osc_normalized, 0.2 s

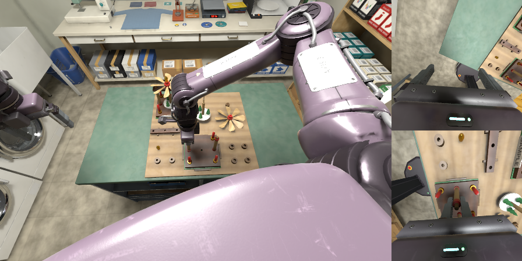R 417 -121 144, 0 0 -100, 93 -36 0, 18. L 532 294 322, 0 0 -100, 0 -100 0, 110. Base. Head -23 59. Camera 120 -26 736, 48 -21 -86, -39 -92 0

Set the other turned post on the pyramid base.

[0.000, 0.001, -0.033, 0.000, 0.000, 0.000, 0.84, 0.000, 0.000, 0.000, 0.000, 0.000, 0.000, -1.00, 0.000, 0.000, 0.000, 0.000, 0.000]
